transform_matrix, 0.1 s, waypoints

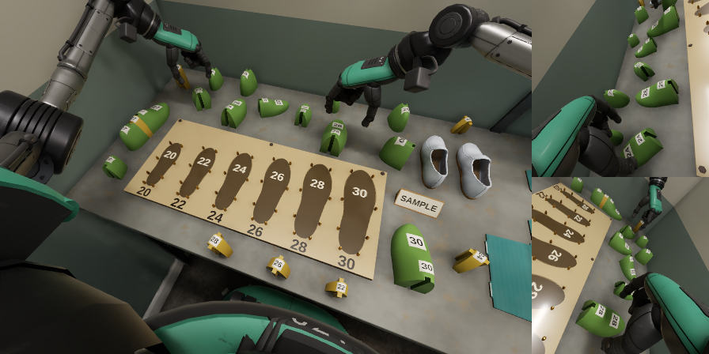R 547 7 92, 0 0 -100, 20 98 0, 45, tips 15 5 125, 16 88 126, 6 44 75, -10 40 66, -21 39 59. L 588 419 76, 0 0 -100, -59 80 0, 38, tips 15 -11 125, 15 -84 126, 7 -43 74, -10 -40 66, -22 -40 59. Base. Head 20 51. Camera 124 26 467, 48 22 -85, 34 -94 -4
right matrix: -0.980 0.200 -0.001 0.547 0.200 0.980 0.003 0.007 0.001 0.003 -1.000 0.092; gripper: 0.045; thumb: 0.015 0.005 0.125; index: 0.016 0.088 0.126; middle: 0.006 0.044 0.075; ring: -0.010 0.040 0.066; little: -0.021 0.039 0.059
left matrix: -0.804 -0.595 0.001 0.588 -0.595 0.804 0.001 0.419 -0.001 0.000 -1.000 0.076; gripper: 0.038; thumb: 0.015 -0.011 0.125; index: 0.015 -0.084 0.126; middle: 0.007 -0.043 0.074; ring: -0.010 -0.040 0.066; little: -0.022 -0.040 0.059
base: 0.000 0.000 0.000
head: 0.351 0.893

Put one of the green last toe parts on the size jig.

right matrix: -0.979 0.204 0.002 0.547 0.204 0.979 0.004 0.007 -0.001 0.004 -1.000 0.092; thumb: 0.015 0.006 0.125; little: -0.021 0.039 0.060
left matrix: -0.803 -0.596 0.000 0.589 -0.596 0.803 -0.001 0.420 0.001 -0.001 -1.000 0.045; gripper: 0.037; thumb: 0.015 -0.010 0.125; middle: 0.006 -0.044 0.073; ring: -0.010 -0.040 0.065
base: 0.001 0.000 0.000
head: 0.351 0.891
